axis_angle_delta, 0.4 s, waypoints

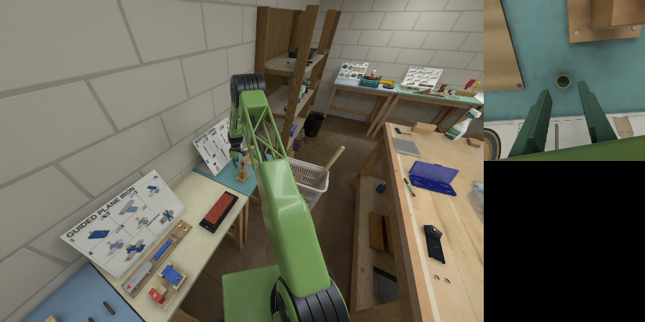R 930 78 47, 0 0 -100, -87 49 0, 38. Base. Head -9 42. Camera 22 181 884, 74 -12 -67, -16 -99 0

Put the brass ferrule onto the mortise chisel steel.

position: 0.0 -0.2 -4.3; rotation: 0.20 -0.88 -0.44 0.1
base: 0.0 0.0 0.0
